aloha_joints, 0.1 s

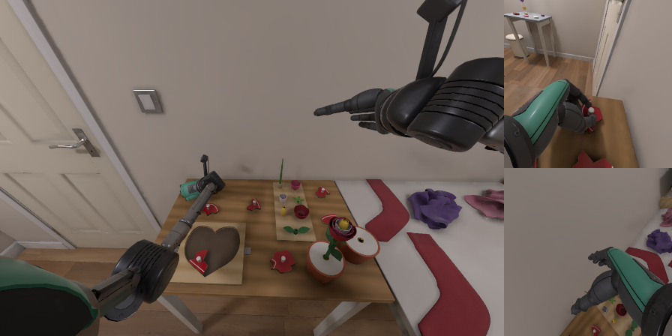R joints 83 49 -61 130 -147 83 -36, 517 -64 456, 63 67 -39, 71 -70 -6, 96, tips 15 -12 123, 21 106 124, 4 106 125, -13 107 122, -28 104 102. L joints 34 12 -8 58 -40 -83 146, 586 450 28, 57 39 -72, 57 -82 0, 8, tips 15 -30 124, 15 -62 126, 7 -43 74, -10 -40 66, -21 -39 59. Torso joints 311. Camera 113 23 580, 76 21 -61, 26 -97 -2
[0.600, 0.207, -0.146, 1.008, -0.701, -1.448, 2.543, 0.08, 0.015, -0.030, 0.124, 0.015, -0.062, 0.126, 0.007, -0.043, 0.074, -0.010, -0.040, 0.066, -0.021, -0.039, 0.059, 1.446, 0.851, -1.068, 2.270, -2.563, 1.446, -0.632, 1.00, 0.015, -0.012, 0.123, 0.021, 0.106, 0.124, 0.004, 0.106, 0.125, -0.013, 0.107, 0.122, -0.028, 0.104, 0.102, 0.311]

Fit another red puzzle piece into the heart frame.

[0.598, 0.208, -0.145, 1.012, -0.700, -1.449, 2.541, 0.02, 0.015, -0.034, 0.124, 0.016, -0.057, 0.126, 0.006, -0.044, 0.074, -0.010, -0.040, 0.066, -0.021, -0.039, 0.059, 1.446, 0.851, -1.068, 2.270, -2.564, 1.446, -0.631, 1.00, 0.015, -0.012, 0.123, 0.021, 0.106, 0.124, 0.004, 0.106, 0.125, -0.013, 0.107, 0.122, -0.028, 0.104, 0.102, 0.311]
